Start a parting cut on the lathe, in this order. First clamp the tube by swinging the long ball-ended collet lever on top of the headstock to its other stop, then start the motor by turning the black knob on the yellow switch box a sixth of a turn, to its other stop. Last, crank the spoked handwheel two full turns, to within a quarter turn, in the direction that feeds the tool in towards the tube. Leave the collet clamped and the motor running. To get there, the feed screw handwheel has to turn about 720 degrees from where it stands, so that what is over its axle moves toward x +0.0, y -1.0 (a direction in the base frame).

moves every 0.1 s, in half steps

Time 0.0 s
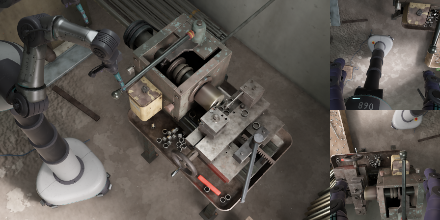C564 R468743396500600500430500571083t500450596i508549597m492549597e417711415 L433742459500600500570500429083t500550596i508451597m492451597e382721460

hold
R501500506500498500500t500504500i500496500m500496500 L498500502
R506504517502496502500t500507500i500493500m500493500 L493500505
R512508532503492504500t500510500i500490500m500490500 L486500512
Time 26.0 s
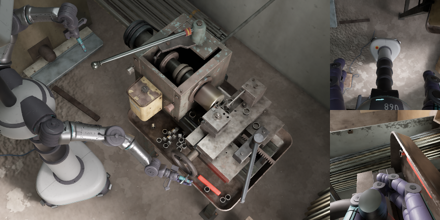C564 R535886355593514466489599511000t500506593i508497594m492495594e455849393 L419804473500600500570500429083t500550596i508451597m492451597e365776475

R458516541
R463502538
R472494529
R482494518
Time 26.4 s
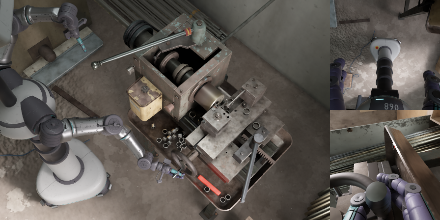C564 R528888362593514466489599511000t500506593i508497594m492495594e452849404 L419804473500600500570500429083t500550596i508451597m492451597e365776475

R491494509
Rm500501501
hold
hold
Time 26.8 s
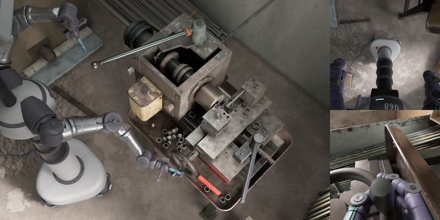C564 R526887364593514466489599511000t500506593i508497594m492495595e451848406 L419804473500600500570500429083t500550596i508451597m492451597e365776475

Rt500508494i500495497m500492495
R498500500t500512490i500491494m500489492
R496500498t500504496i500500499m500499498
R495500495t500484505i500519505m500519504
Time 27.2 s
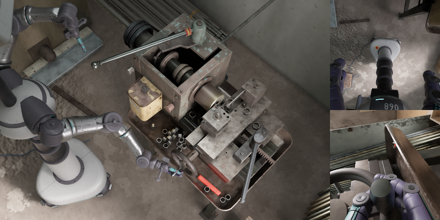C564 R526887364593514466489599511000t500509590i508495592m492493593e451848406 L419804473500600500570500429083t500550596i508451597m492451597e365776475

R487500490t500465507i500527505m500532504
R480500483t500465506i500529504
R470500470t500476503i500523502m500523502
R459500460t500490499m500511500
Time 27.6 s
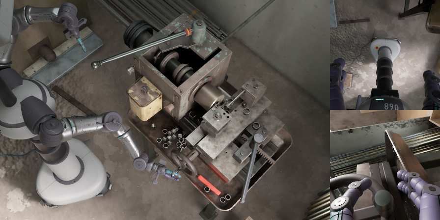C564 R522888360593514466489599511034t500477597i508522597m492522597e451848407 L419804473500600500570500429083t500550596i508451597m492451597e365776475

R454498454m500505500
R452498453m500502500
R457500456
R464500463t500499500
